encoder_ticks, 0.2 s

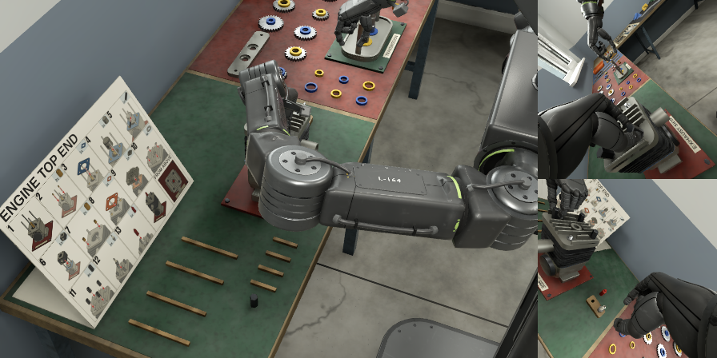R joints 129 82 -125 128 76 -58 36, 455 -288 1072, 0 0 -100, 97 26 0, 15, tips 13 20 104, 13 58 105, 5 37 62, -8 34 55, -18 33 50. L joints 100 28 -104 94 117 -47 -32, 502 -17 1037, 1 0 -100, -5 100 0, 2, tips 18 -28 105, 13 -49 106, 6 -38 53, -8 -36 48, -18 -35 43. Torso joints 758. Base. Camera 150 930 1954, 26 -63 -73, -92 -38 1
3513,2978,630,3508,2909,1385,2458,15,13,20,104,13,58,105,5,37,62,-8,34,55,-18,33,50,3186,2363,864,3112,3377,1518,1683,2,18,-28,105,13,-49,106,6,-38,53,-8,-36,48,-18,-35,43,758,0,0,2048

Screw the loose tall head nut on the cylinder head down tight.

3515,2982,631,3513,2908,1383,2459,14,12,20,104,12,58,105,5,37,62,-8,34,55,-18,33,50,3178,2363,876,3107,3389,1501,1655,0,10,-53,93,18,-24,93,6,-38,53,-8,-35,48,-18,-35,43,758,0,0,2048
